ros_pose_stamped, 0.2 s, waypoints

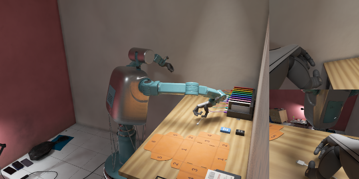R 444 -416 41, -50 -36 -79, -59 80 0, 11, tips 17 28 106, 18 66 108, 6 43 74. L 536 126 249, 47 -39 -79, -64 -76 0, 6, tips 18 -32 107, 18 -62 108, 6 -43 74. Base. Camera -481 -1618 804, 32 89 -34, 93 -35 -5
right_pose: {position: {x: 0.4441, y: -0.4155, z: 0.0405}, orientation: {x: 0.297, y: -0.898, z: 0.100, w: 0.310}}
right_gripper: {position: 0.0112}
right_thumb: {thumb_x: 0.0171, thumb_y: 0.0282, thumb_z: 0.1064}
right_index: {index_x: 0.0176, index_y: 0.0658, index_z: 0.1078}
right_middle: {middle_x: 0.0058, middle_y: 0.0430, middle_z: 0.0741}
left_pose: {position: {x: 0.5357, y: 0.1257, z: 0.2486}, orientation: {x: 0.888, y: -0.325, z: 0.307, w: 0.110}}
left_gripper: {position: 0.0058}
left_thumb: {thumb_x: 0.0180, thumb_y: -0.0320, thumb_z: 0.1065}
left_index: {index_x: 0.0181, index_y: -0.0621, index_z: 0.1083}
left_middle: {middle_x: 0.0063, middle_y: -0.0435, middle_z: 0.0740}
base: {forward: 0.0000, left: 0.0000, turn_left: 0.000}

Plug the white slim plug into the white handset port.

right_pose: {position: {x: 0.4267, y: -0.4298, z: 0.0205}, orientation: {x: 0.295, y: -0.898, z: 0.106, w: 0.308}}
right_gripper: {position: 0.0110}
right_thumb: {thumb_x: 0.0170, thumb_y: 0.0280, thumb_z: 0.1064}
right_index: {index_x: 0.0169, index_y: 0.0655, index_z: 0.1076}
right_middle: {middle_x: 0.0058, middle_y: 0.0431, middle_z: 0.0742}
left_pose: {position: {x: 0.5350, y: 0.1259, z: 0.2490}, orientation: {x: 0.888, y: -0.325, z: 0.307, w: 0.110}}
left_gripper: {position: 0.0063}
left_thumb: {thumb_x: 0.0179, thumb_y: -0.0323, thumb_z: 0.1064}
left_index: {index_x: 0.0181, index_y: -0.0618, index_z: 0.1081}
left_middle: {middle_x: 0.0062, middle_y: -0.0437, middle_z: 0.0747}
base: {forward: 0.0001, left: 0.0001, turn_left: 0.000}
